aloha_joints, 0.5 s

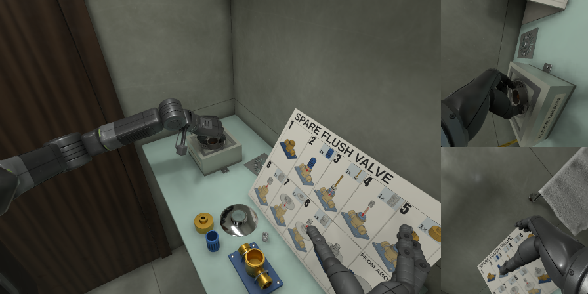R joints 18 30 -9 138 5 -53 113, 496 -181 304, 70 71 -2, 71 -70 11, 96, tips 15 -12 123, 21 106 124, 4 106 125, -13 107 122, -28 104 102. L joints 51 50 -41 87 42 -59 -16, 621 383 77, 28 43 -86, -84 54 0, 23, tips 15 -20 124, 15 -72 126, 7 -45 63, -10 -43 56, -22 -42 51. Torso joints 264. Base. Camera 240 -248 636, 43 66 -62, 81 -59 -7
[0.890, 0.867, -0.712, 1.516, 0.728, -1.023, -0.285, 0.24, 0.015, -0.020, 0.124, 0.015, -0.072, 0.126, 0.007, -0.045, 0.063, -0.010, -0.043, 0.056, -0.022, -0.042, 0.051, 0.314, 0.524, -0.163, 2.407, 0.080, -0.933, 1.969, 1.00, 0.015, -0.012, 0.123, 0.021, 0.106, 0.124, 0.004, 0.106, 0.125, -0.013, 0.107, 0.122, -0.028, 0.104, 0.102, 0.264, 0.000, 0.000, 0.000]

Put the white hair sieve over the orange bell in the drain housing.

[0.879, 0.861, -0.714, 1.505, 0.721, -1.007, -0.285, 0.09, 0.016, -0.036, 0.121, 0.017, -0.056, 0.123, 0.007, -0.045, 0.063, -0.010, -0.043, 0.056, -0.021, -0.042, 0.051, 0.314, 0.524, -0.163, 2.407, 0.080, -0.933, 1.969, 1.00, 0.015, -0.012, 0.123, 0.021, 0.106, 0.124, 0.004, 0.106, 0.125, -0.013, 0.107, 0.122, -0.028, 0.104, 0.102, 0.264, 0.000, 0.000, 0.000]
